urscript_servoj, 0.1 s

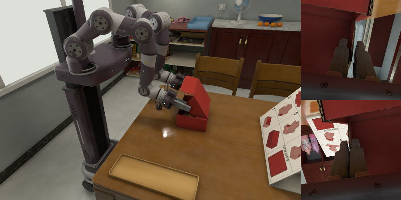R joints -20 50 42 94 18 -79 2, 541 -90 910, 95 2 -30, -2 100 0, 6. L joints -21 57 29 104 20 -83 2, 536 94 914, 96 1 -29, -1 100 3, 15. Torso joints 770. Base. Camera 660 -858 1432, -32 79 -53, 93 36 -3
servoj([-0.3432, 0.8797, 0.7416, 1.6320, 0.3179, -1.3720, 0.0310]) # right
rq_move(238) # right
servoj([-0.3578, 1.0029, 0.5089, 1.8164, 0.3565, -1.4481, 0.0412]) # left
rq_move(215) # left
set_torso([0.770])
set_base([0.000, 0.000, 0.0000])

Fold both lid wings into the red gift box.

servoj([-0.3431, 0.9098, 0.7602, 1.6097, 0.3085, -1.4346, 0.0312]) # right
rq_move(255) # right
servoj([-0.3434, 1.0344, 0.5294, 1.7984, 0.3237, -1.5167, 0.0275]) # left
rq_move(191) # left
set_base([0.000, 0.000, 0.0002])
